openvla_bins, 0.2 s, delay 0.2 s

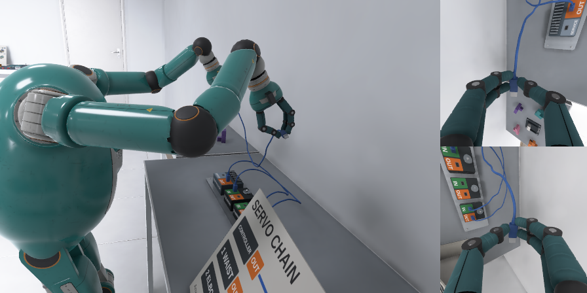R 170 -45 864, 47 76 45, 83 -55 7, 8, tips 0 -14 145, 12 10 146, -12 11 146. L 40 -190 1265, 46 77 45, -84 54 -6, 7, tips 0 14 145, 12 -9 146, -12 -12 147. Base. Camera 582, 5 -94 -34

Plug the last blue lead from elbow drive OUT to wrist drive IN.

128 128 128 128 128 128 0 128 128 128 128 128 128 128 128 128 128 128 128 128 128 128 0 128 128 128 128 128 128 128 128 128 113 109 128
